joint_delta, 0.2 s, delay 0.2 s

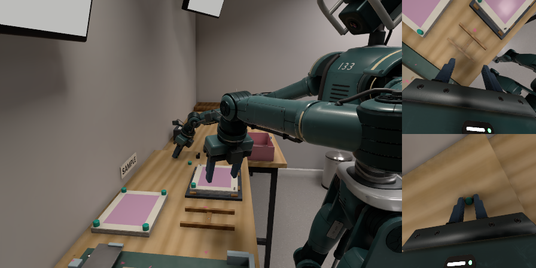R joints 61 26 -60 36 -132 52 28, 692 -360 19, 46 -13 -88, -27 -96 1, 23. L joints 84 61 -88 115 -91 68 -8, 442 195 182, 16 -31 -94, -88 -48 1, 62. Torso joints 482. Base. Camera 417 831 482, 12 -95 -28, -99 -12 0

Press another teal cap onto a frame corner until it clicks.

R501504500508500505503477 B500500500
